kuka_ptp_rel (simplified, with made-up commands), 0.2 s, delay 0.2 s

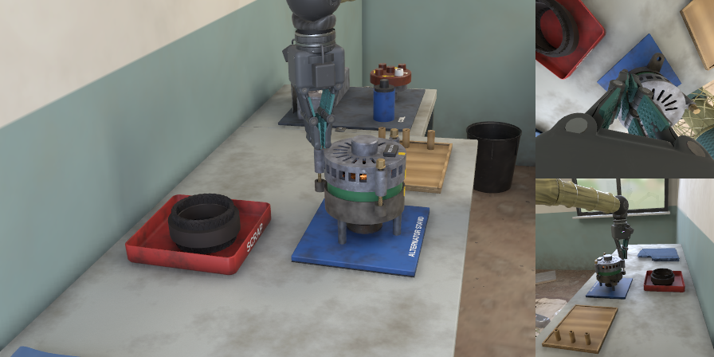R joints 129 29 53 87 124 78 121, 816 -149 945, 0 0 -100, -98 -21 0, 3. Torso joints 431. Camera 893 836 1318, 1 -91 -41, -100 2 -6

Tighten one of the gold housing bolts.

PTP_REL {A1 0.35, A2 -0.35, A3 -0.68, A4 -0.12, A5 0.73, A6 -0.07, A7 3.84}
GRIP(0.0)
